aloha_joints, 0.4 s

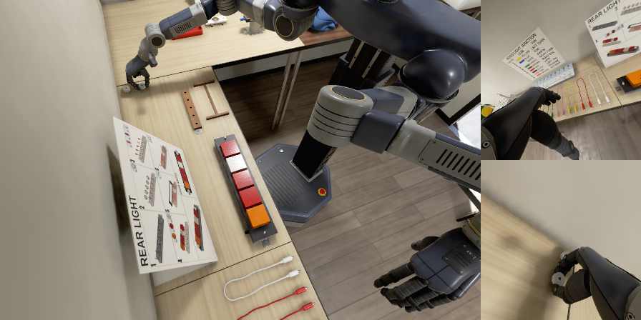R joints 77 80 -103 57 85 -36 7, 518 -606 19, 0 0 -100, 92 -39 0, 20, tips 15 29 125, 24 63 126, 6 65 126, -10 40 58, -21 40 53. L joints -5 110 74 101 -75 -106 -93, 401 437 300, 0 0 -100, -100 0 0, 96, tips 15 12 123, 21 -106 124, 4 -106 125, -13 -107 122, -28 -104 102. Torso joints 541. Base. Camera 693 272 792, -33 -36 -87, -79 61 4
[-0.087, 1.914, 1.288, 1.769, -1.311, -1.843, -1.614, 1.00, 0.015, 0.012, 0.123, 0.021, -0.106, 0.124, 0.004, -0.106, 0.125, -0.013, -0.107, 0.122, -0.028, -0.104, 0.102, 1.350, 1.394, -1.804, 1.002, 1.475, -0.637, 0.114, 0.21, 0.015, 0.029, 0.125, 0.024, 0.063, 0.126, 0.006, 0.065, 0.126, -0.010, 0.040, 0.058, -0.021, 0.040, 0.053, 0.541, 0.000, 0.000, 0.000]

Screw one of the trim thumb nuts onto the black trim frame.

[-0.086, 1.912, 1.291, 1.771, -1.308, -1.842, -1.617, 1.00, 0.015, 0.012, 0.123, 0.021, -0.106, 0.124, 0.004, -0.106, 0.125, -0.013, -0.107, 0.122, -0.028, -0.104, 0.102, 1.395, 1.536, -1.807, 1.215, 1.426, -0.711, 0.321, 0.06, 0.016, 0.045, 0.120, 0.023, 0.056, 0.124, 0.006, 0.055, 0.122, -0.010, 0.042, 0.056, -0.021, 0.041, 0.052, 0.543, 0.000, 0.000, 0.000]
